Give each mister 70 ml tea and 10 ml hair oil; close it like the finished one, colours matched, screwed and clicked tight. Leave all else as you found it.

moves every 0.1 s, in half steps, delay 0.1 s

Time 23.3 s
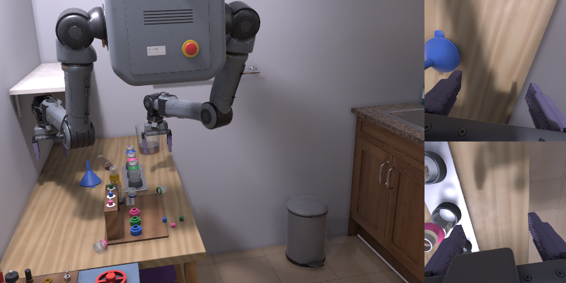C517 R432644691500600500596500527094e495587626 L331636661500600500404500473094e384589588

hold
R504486507505506504500 L506512494
R507464517514516508500 L518530487501500502460
R514438529521528513500 L539530471511494507460
R520416539527538519500 L558510453529486518460
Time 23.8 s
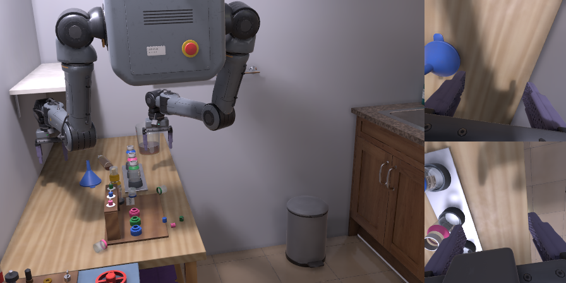C517 R433639694496600507598503518094e498588625 L333640659499600501404499473077e386590586

R520402544529542527500 L575486453541478527470
R521400545528542530500 L584468471549474530500
R520396548529540532500 L588458501555476528500
R520396548529540534500 L593460526559476527500e511470386
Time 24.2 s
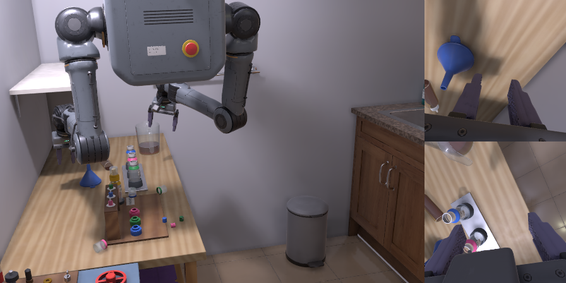C517 R437617704482593532597522490094e508590624 L350636651477592531411492455040e403591558

R519398546524538539500 L586480543555478524500e524480441
R520398548524536542500 L576508558548484519500
R518410540521530537500 L547526558532490512500
R515432531516522528500 L512528546515496506500
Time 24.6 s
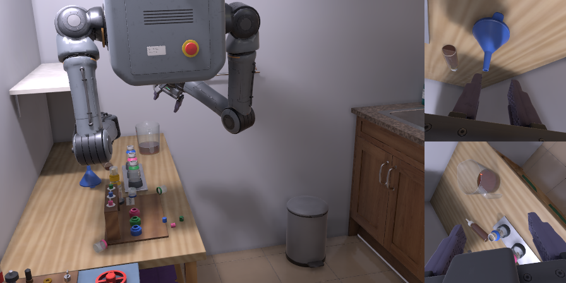C517 R443592714468576557578555470094e515590624 L368635662456569558420499440040e410587545

R505460518509512516500 L492520527505500502500
R501486506504504507500 L494510510
L500504500500500500500
hold
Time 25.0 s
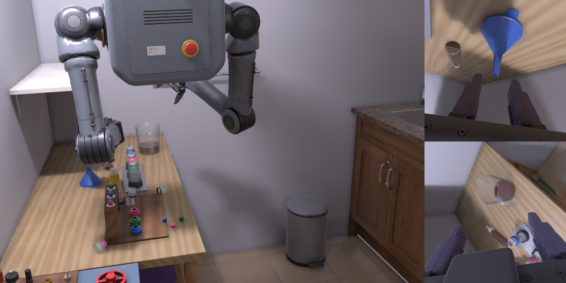C517 R444587717466570562571563468094e515590622 L367638666455567560420500440040e409588548

L500500500
R498500501 L493508508
L484524521
L476536530
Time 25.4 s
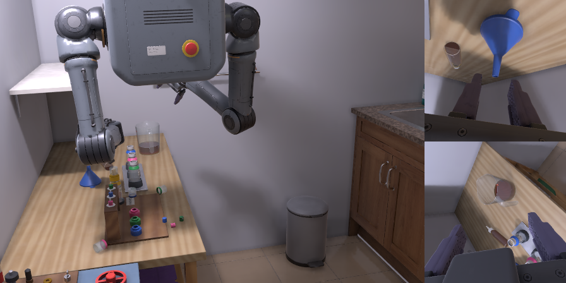C517 R443587717466570562571563468094e515590623 L366640668455567560420500440040e408589550

L473540534
L474536531
L478530526
L488520519
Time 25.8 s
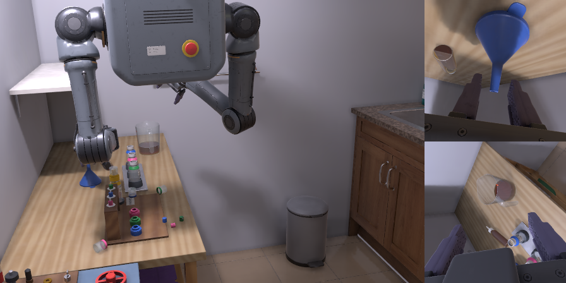C517 R443587717466570562571563468094e515590623 L360648675455567560420500440040e404591558

hold
L500502500
L499500498500500500496
hold
